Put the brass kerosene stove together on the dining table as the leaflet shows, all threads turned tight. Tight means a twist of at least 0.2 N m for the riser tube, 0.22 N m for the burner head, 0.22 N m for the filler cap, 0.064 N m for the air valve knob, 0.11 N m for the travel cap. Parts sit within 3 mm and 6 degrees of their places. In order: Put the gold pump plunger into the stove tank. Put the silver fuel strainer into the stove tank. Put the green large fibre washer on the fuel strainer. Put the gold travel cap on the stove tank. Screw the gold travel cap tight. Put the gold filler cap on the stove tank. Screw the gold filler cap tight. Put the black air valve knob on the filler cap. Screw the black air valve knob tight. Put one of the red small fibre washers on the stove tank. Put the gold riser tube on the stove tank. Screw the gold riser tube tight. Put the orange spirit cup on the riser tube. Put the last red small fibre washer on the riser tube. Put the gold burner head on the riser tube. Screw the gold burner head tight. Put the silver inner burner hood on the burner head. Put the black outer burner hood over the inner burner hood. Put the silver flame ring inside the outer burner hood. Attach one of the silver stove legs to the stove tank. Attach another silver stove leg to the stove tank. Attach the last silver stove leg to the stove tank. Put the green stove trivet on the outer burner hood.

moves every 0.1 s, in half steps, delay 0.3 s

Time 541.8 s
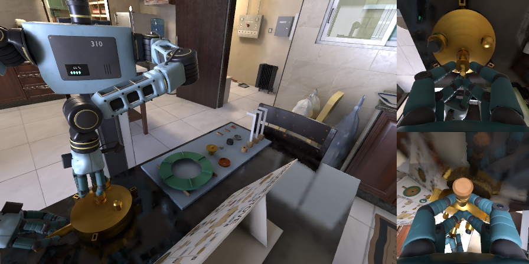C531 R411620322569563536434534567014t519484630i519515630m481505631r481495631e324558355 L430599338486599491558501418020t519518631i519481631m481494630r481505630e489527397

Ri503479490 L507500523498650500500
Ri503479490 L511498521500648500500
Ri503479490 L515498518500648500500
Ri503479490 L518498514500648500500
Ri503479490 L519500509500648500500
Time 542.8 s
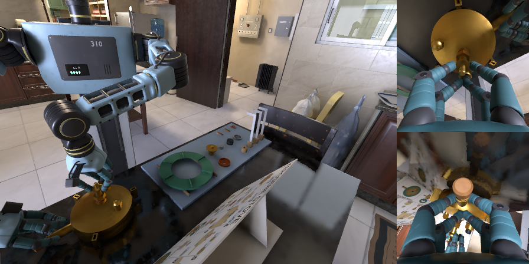C531 R411620322569563536434534567014t519484630i519515630m481505631r481495631e324558355 L433599345501599517400501499020t519518631i519481631m481494630r481506630e481529393

Ri503479490 L514500486500648500500
Ri503479490 L510500482500648500500
Ri503479490 L505498481500648500500
Ri503479490 L501498482500648500500
Ri503479490 L498498484500638498500
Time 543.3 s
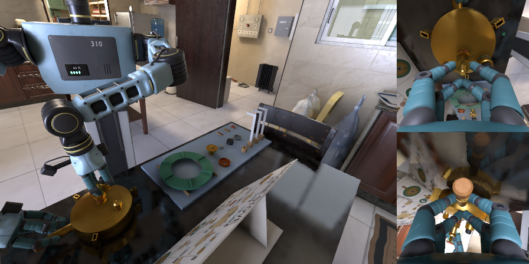C531 R411620322569563536434534567014t519484630i519515630m481505631r481495631e324558355 L437599343515599507452501588020t519518631i519481631m481494630r481506630e480527393

Ri503479490 L494500487500616498500
Ri503479490 L495500493500582500500
Ri503479490 L497498496500546500500
Ri503479490
Ri503479490
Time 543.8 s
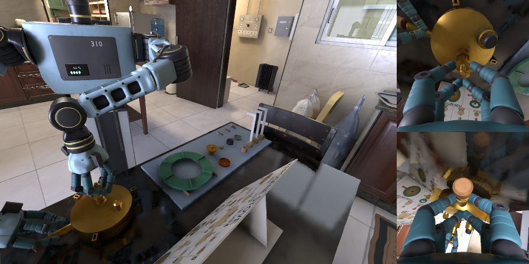C531 R411620322569563536434534567014t519484630i519515630m481505631r481495631e324558355 L437599338515599491550501587020t519518631i519481631m481494630r481506630e483524394

Ri503479490
Rt499513495i503479490
Ri503479490
Ri503479490
Rt500513495i503479490
Ri503479489
Ri503479489
Ri503479490
Ri503479490
Ri503479490
Ri503479490
